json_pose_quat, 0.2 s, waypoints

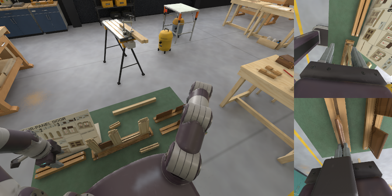R 359 -549 854, -1 -9 -100, 100 -1 0, 7. L 329 298 1066, -1 -1 -100, 100 -1 -1, 54. Base. Camera 14 -33 1699, 60 -27 -75, -41 -91 0
{"right": {"position": [0.359, -0.549, 0.854], "rotation": [0.032, 0.709, 0.704, -0.035], "gripper": 0.007}, "left": {"position": [0.329, 0.298, 1.066], "rotation": [0.001, -0.710, -0.704, 0.005], "gripper": 0.054}, "base": [0.000, 0.000, 0.000]}

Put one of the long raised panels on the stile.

{"right": {"position": [0.360, -0.549, 0.860], "rotation": [0.032, 0.709, 0.703, -0.035], "gripper": 0.000}}
